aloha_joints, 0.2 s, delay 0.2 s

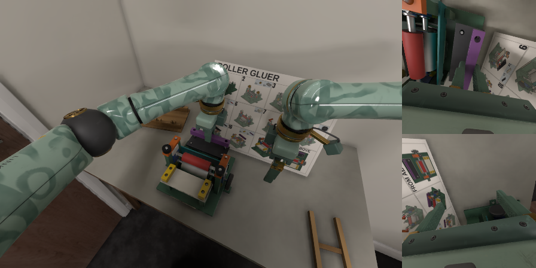R joints 109 49 -110 122 116 -91 34, 421 -203 132, 0 0 -100, -90 43 0, 110. L joints 82 0 -75 66 108 -119 -12, 535 -30 107, 0 0 -100, 90 -43 0, 17. Torso joints 283. Base. Head 0 49. Camera 167 0 535, 66 0 -75, 0 -100 0
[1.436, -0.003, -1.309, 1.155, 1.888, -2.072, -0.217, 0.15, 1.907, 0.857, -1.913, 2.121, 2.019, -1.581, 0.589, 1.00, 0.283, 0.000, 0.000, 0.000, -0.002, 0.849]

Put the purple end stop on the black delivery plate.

[1.408, -0.003, -1.307, 1.146, 1.848, -2.039, -0.246, 0.01, 1.907, 0.857, -1.913, 2.121, 2.019, -1.581, 0.589, 1.00, 0.283, 0.000, 0.000, 0.000, -0.003, 0.849]
